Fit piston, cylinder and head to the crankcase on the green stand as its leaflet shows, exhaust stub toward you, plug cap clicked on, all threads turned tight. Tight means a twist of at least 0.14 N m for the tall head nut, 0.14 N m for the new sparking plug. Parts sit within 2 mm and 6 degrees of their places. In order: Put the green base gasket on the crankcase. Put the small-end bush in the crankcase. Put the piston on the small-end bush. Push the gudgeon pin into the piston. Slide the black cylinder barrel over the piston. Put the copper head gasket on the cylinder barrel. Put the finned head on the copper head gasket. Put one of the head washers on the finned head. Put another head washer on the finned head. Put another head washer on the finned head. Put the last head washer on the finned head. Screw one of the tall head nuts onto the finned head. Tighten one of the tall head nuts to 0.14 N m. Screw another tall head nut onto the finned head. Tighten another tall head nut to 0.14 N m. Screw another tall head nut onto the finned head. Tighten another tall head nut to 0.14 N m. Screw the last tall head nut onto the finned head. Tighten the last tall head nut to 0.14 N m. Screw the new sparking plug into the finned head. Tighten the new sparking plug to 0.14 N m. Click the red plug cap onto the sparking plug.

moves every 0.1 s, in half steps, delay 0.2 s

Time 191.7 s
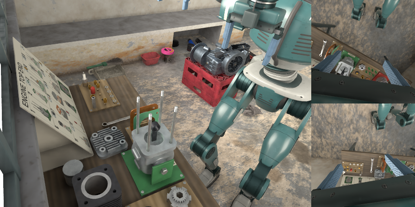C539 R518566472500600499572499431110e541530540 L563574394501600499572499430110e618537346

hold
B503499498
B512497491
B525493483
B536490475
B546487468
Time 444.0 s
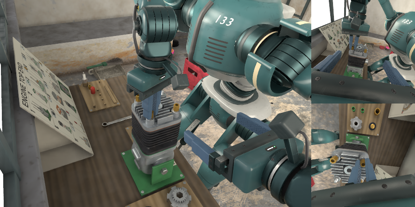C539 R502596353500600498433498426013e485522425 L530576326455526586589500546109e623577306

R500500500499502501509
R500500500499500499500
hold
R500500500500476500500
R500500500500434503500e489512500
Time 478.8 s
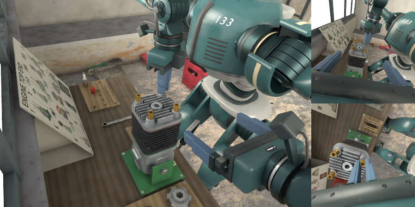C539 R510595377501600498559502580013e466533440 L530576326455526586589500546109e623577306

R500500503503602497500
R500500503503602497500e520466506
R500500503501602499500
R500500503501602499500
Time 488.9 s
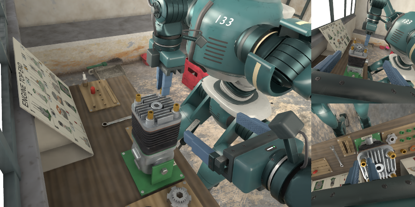C539 R510595377501600498550497413022e477516442 L530576326455526586589500546109e623577306

R500500500500394503500
R500500500500396503500e480532494
R500500500499396501500
R500500500500394500500e482532496
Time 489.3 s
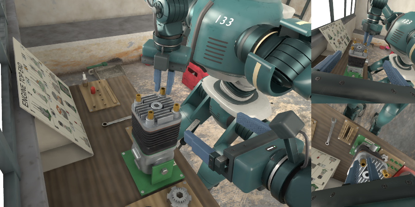C539 R510595377501600498597499476022e471524441 L530576326455526586589500546109e623577306

R500502500499394501500
R500502500499396501500
R500500500500396503500e490526493
R500500500499396501500
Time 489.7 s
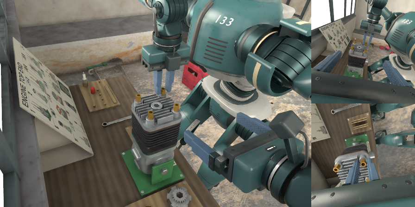C539 R510596377501600497585500553022e466531440 L530576326455526586589500546109e623577306

R503500500499396501500
R500500500499394501500e494522494
R500500500499394501500
R500500500499396501500
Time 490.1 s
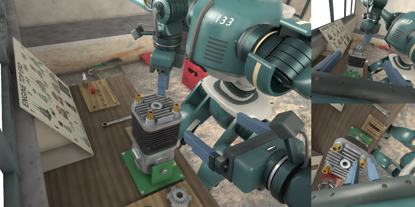C539 R510595378501600498520502598022e464538439 L530576326455526586589500546109e623577306

R500500500499396501500
R500502500500396503500e496518496
R500502500500394503500
R503500500499394501500
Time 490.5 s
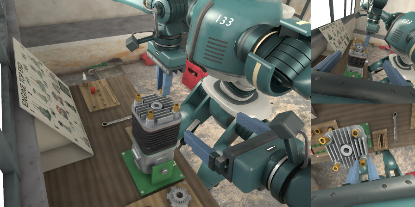C539 R510595378502600498444503583022e462544438 L530576326455526586589500546109e623577306

R500500500499402501500
R500500500499440501500
hold
hold
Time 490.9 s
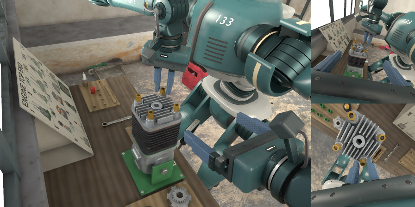C539 R510596378501600498403501523022e462548437 L530576326455526586589500546109e623577306

hold
R500500500500500500487
hold
hold
hold
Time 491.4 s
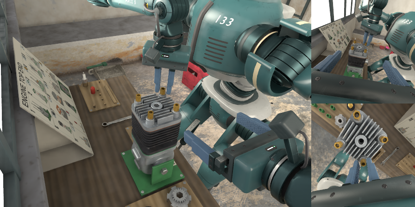C539 R510596378501600498402501520016e462549437 L530576326455526586589500546109e623577306

hold
hold
R500500500501524499500e500492503
R500500500501566499500
R500500500501594499500e503478506
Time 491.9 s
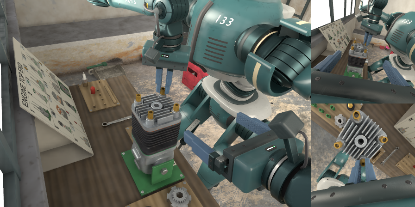C539 R510596378501600498402501522013e462549437 L529576326455526586589500546109e623577306

R500500500500604497500
R500500500500606497500
R500500500500604497500e506476506
R500500500500604497500
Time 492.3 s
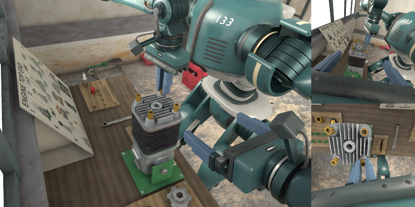C539 R510596378501600498440502580013e462545438 L530576326455526586589500546109e623577306

R500500500501604499500
R500500500503604497500e507470507
R500500500500606497500
R499500501501606499500
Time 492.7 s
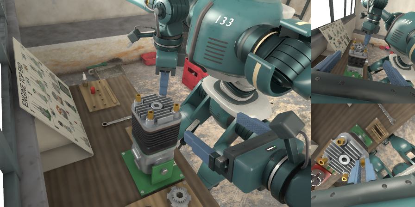C539 R510596377501600498516502599013e464540438 L530576326455526586589500546109e623577306

R499500501501604499500e510472507
R499500501501604499500
R499500501501604499500
R499500501501604499500e516468504
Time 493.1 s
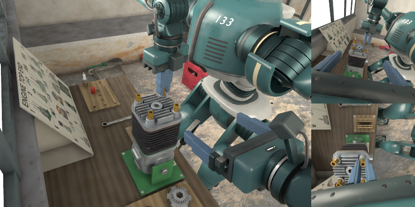C539 R510596377501600498582501557013e466533440 L530576326455526586589500546109e623577306

R499500501501604499500
R499500501503602497500e520466506
R499500501503602497500
R499500501501604499500
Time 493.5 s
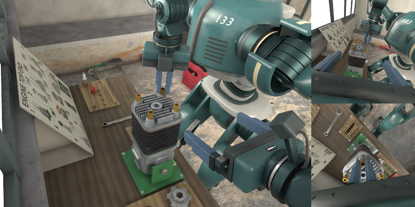C539 R510596377501600497598499480013e469526441 L530576326455526586589500546109e623576306

R500500503501606499500e527464504
R501500501501604499500
R501500501501604499500e531464503
R501500501501604499500
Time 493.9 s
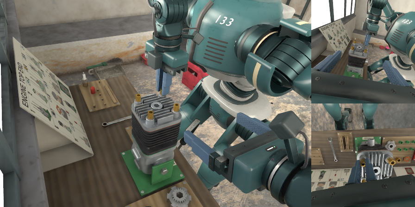C539 R510596377501600497554497416013e474519441 L530576326455526586589500546109e623577306

R501500501503604497500e538464502
R501500501503604497500
R501500501501604499500
R500500500501580499500e537474500
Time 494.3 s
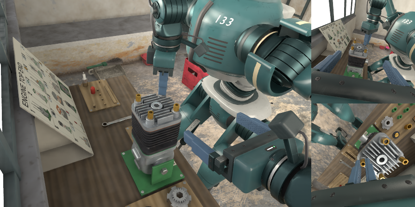C539 R510596377501600498477498403013e482511442 L529576326455526586589500546109e623577306

R500500500500538500500
hold
hold
hold
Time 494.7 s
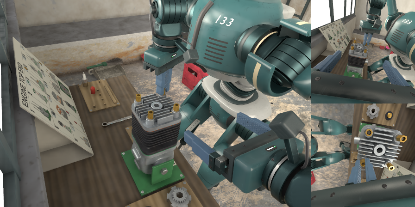C539 R510596377501600497435499424013e489505442 L530576326455526586589500546109e623577306

R500500500500498500510
R500500500500498500509
R500500500500500500500
hold
R500500500500476500500
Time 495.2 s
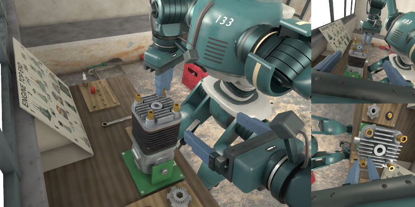C539 R510596377501600497436499423022e489505442 L530576326455526586589500546109e623577306

R500500500499432501500
R500500500499406501500
R500500500499396501500e459532498
R499500499499396501500
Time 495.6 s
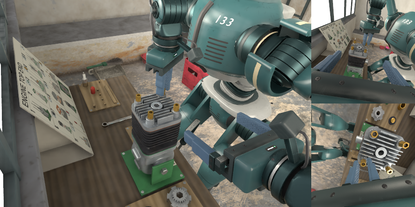C539 R510596377501600497456498410022e486508442 L530576326455526586589500546109e623577306

R500500500499394501500
R500500500499394501500e469536497
R500500500499396501500
R500500500499396501500
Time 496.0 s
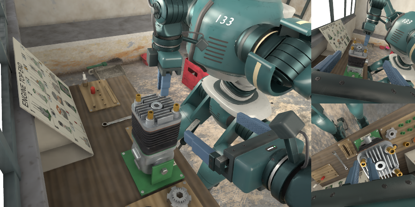C539 R510596377501600498534497406022e476516442 L530576326455526586589500546109e623576306

R500502500499396501500e479534496
R500502500499396501500
R500500500500396503500
R500500500500396503500e484528493
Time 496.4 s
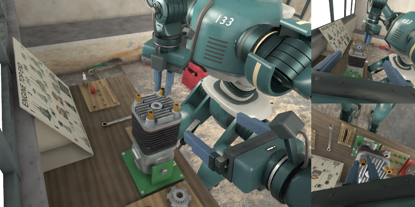C539 R510596377501600497591498459022e471524441 L529576326455526586589500546109e623577306

R500500500499396501500
R500500500499396501500
R500500500499396501500e489528494
R500500500499394501500
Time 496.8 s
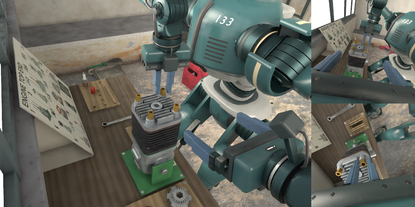C539 R510596377501600497593500537022e466531440 L530576326455526586589500546109e623576306

R501500501500394503500
R500502500500396503500e494524494
R501500499499396501500
R500500500499394501500
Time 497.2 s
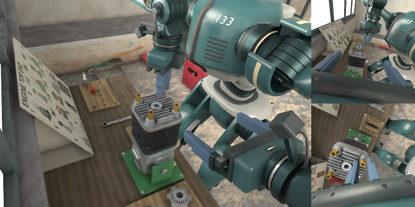C539 R510596378501600498537502593022e464538439 L530576326455526586589500546109e623576306

R500500500499396501500e494522494
R501500501499396501500
R501500501499396501500
R500502500500396503500e497520494
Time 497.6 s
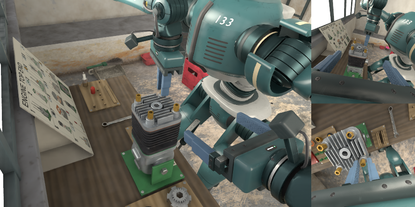C539 R510596378501600498459503591022e462543438 L530576326455526586589500546109e623577306

R501500499500394503500
R501500499499418501500
R500500500500462500500
R499500501500492500500
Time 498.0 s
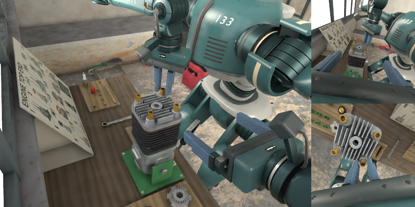C539 R510596378501600498406502534022e462548437 L530576326455526586589500546109e623576306

hold
hold
R500500500500500500487
hold
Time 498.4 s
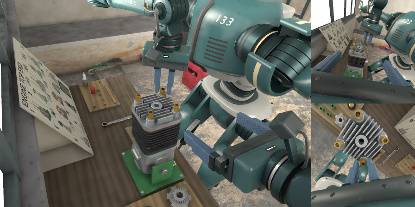C539 R510596378501600498401501517022e461549437 L530576326455526586589500546109e623576306

hold
hold
R500500500500508500500
R500500500501546499500e503484503
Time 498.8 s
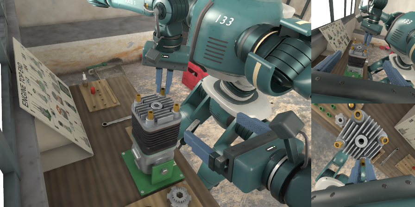C539 R510596378501600498401501517013e461549437 L530576326455526586589500546109e623576306

R500500500501586499500
R500500500501606499500
R500500500500608497500
R500500500500608497500e504476507
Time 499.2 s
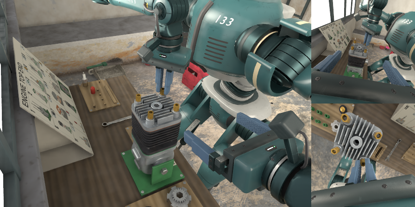C539 R510596378501600498413502549013e462547437 L530576326455526586589500546109e623577306

R500500500501608499500
R500500500501608499500e506474506
R500500500500608497500
R499500501500608497500e507472507
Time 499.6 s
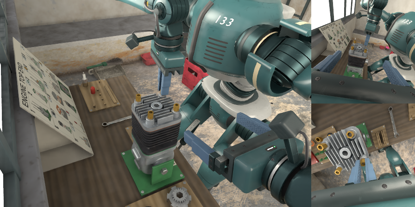C539 R510596378501600498478502597013e463542438 L530576326455526586589500546109e623577306

R499500501500608497500
R499500501501610499500e511470506
R499500501501608499500
R499500501503608497500e514468506
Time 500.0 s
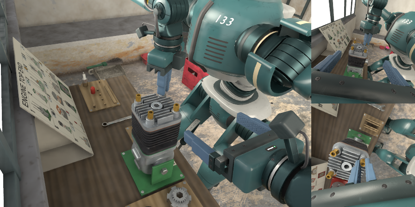C539 R510596377501600497557502582013e465536439 L530576326455526586589500546109e623576306

R499500501503606497500
R499500501501608499500
R499500501501608499500e518466504
R499500501503606497500
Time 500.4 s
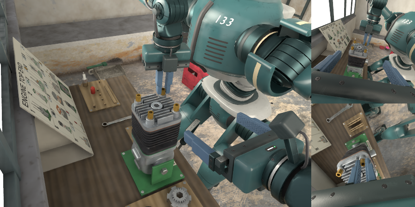C539 R510596377501600497599499514013e468529440 L530576326455526586589500546109e623577306

R499500501503608497500e524464504
R499500501501608499500
R500500503501608499500
R501500501501608499500e531462503
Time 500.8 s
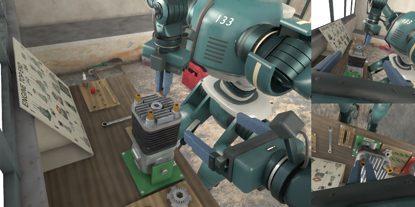C539 R510596377501600498577498436013e472521441 L530576326455526586589500546109e623576306

R501500501501606499500
R501500501501608499500e540462503
R500500500503602497500
R500500500501562499500
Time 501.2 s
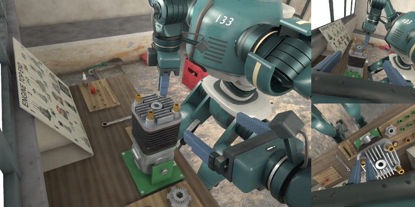C539 R510596377501600497505497400013e479514442 L530576326455526586589500546109e623576306

R500500500500522500500
hold
hold
R500500500500502500510
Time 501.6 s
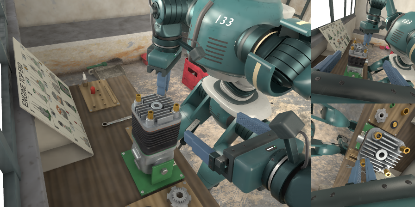C539 R510596377501600498459498409013e484509442 L530576326455526586589500546109e623577306

R500500500500502500509
hold
hold
R499490501
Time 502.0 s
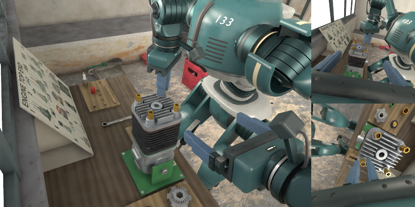C539 R510596377501600498458499409022e484509442 L530576326455526586589500546109e623577306

R494472506500498500500
R479468521500490500500e490490535
R456478547500480500500e473494558
R440494565500476500513e459506575
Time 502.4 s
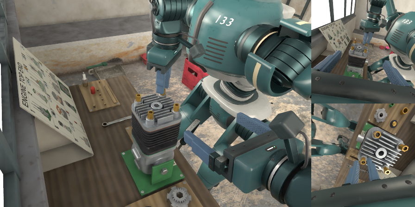C539 R509593378501600498458499409022e484509443 L530576326455526586589500546109e623577306

R433512572500474500500e453518578
R431524575503472500500e455526579
R433528575503472500500e459530578
R435530573501472501500e466532579
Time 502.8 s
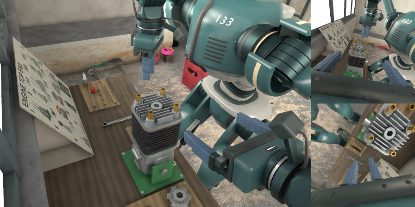C539 R497592391501600498474498403032e476510459 L530576326455526586589500546109e623577306

R433530572501472501500e470534581
R433532572503474500500e474538582
R433534572501474501500e481542581
R435536571501472501500e487544578
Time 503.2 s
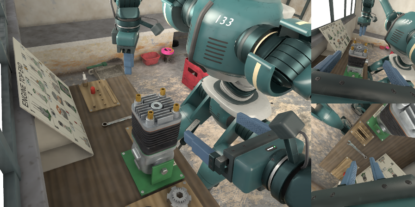C539 R483598407501600499496499400035e468517477 L530576326455526586589500546109e623577306

R436536572500472500500e490556578
R433536572500474500500e491570582
R435538571501474501500e494580579
R435538571501472501500e504574572
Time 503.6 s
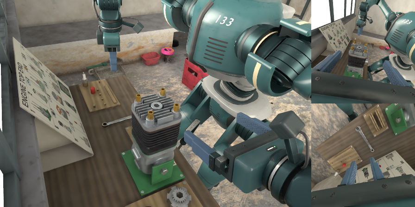C539 R468606424501600499517499402035e465528496 L530576326455526586589500546109e623577306

R435538571501472501500e513568566
R435540571501476501500
R433542569501482501500e520552548
R435542571501488501500e523548545
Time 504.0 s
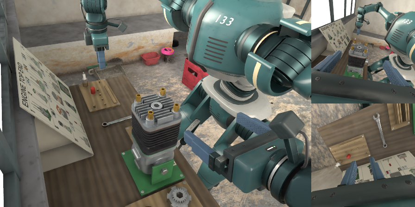C539 R454614440501600500537499407035e466545513 L530576326455526586589500546109e623576306

R436542569
R438542568500500500500
R442544563
R452542554
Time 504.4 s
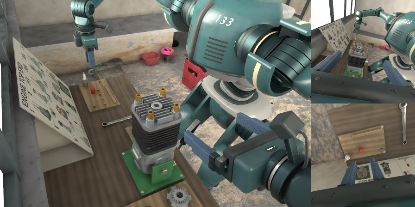C539 R439624456500600500546500411035e471555522 L530576326455526586589500546109e623577306

R463536540
R477524523
R491510508
hold
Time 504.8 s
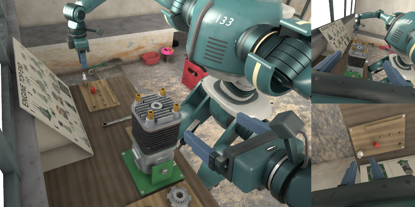C539 R428633468500600500546500411035e473559525 L530576326455526586589500546109e623577306

hold
hold
hold
R500500497
hold
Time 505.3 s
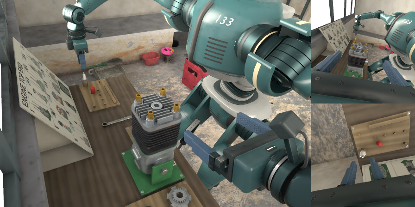C539 R427634469500600500546500411035e473559525 L530576326455526586589500546109e623577306

hold
hold
R500516500500500500497
R499534501
R499538501
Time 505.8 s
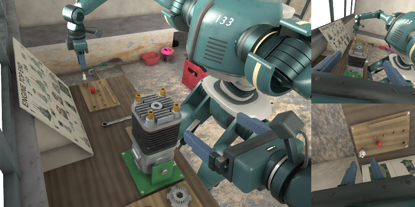C539 R427634468500600500546500411035e473559525 L530576326455526586589500546109e623577306

R500536500
R500534500
R500532500
R500532500
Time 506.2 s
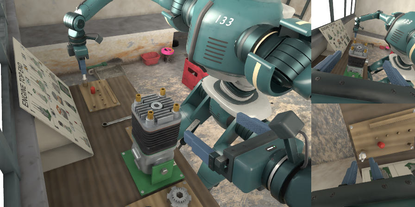C539 R427642469500600500546500411032e471561524 L530576326455526586589500546109e623577306

R500532500
R500532500
R500528500
R501518501
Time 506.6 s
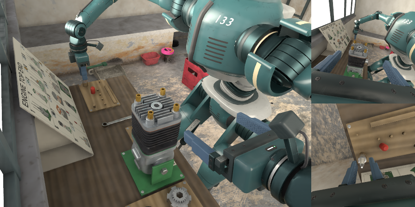C539 R427649468500600500546500411032e470563522 L530576326455526586589500546109e623577306

hold
R500500500e501506504
R500498500500500500484
R500500500
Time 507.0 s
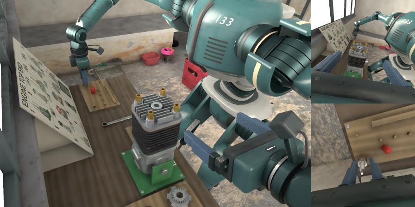C539 R427653469500600500546500411032e469564521 L530576326455526586589500546109e623577306

hold
hold
hold
hold
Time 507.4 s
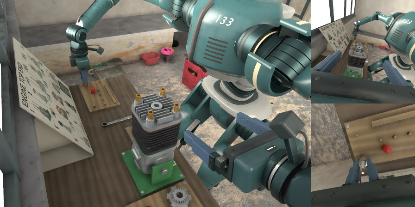C539 R427653469500600500546500411020e469564521 L530576326455526586589500546109e623577306

R500480500
R500460497500498500500
R504454493500488500500
R509458486499476499500
R514464480499468499500
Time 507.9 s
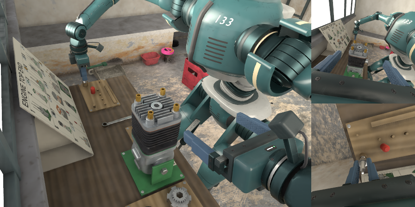C539 R427649469500600500546501411020e470564522 L530576326455526586589500546109e623577306

R518468476501464499500
R523470472500464500500
R524474468499464499500
R523476469500462500500
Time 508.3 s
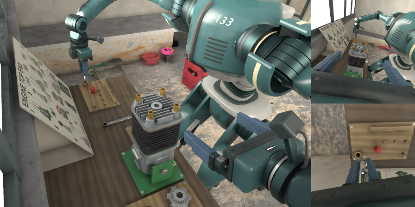C539 R430640464500600500565500424020e471562523 L530576326455526586589500546109e623577306

R524474468500462500500
R526474469501464499500e492484489
R526476469500464497500
R524478468499462499500
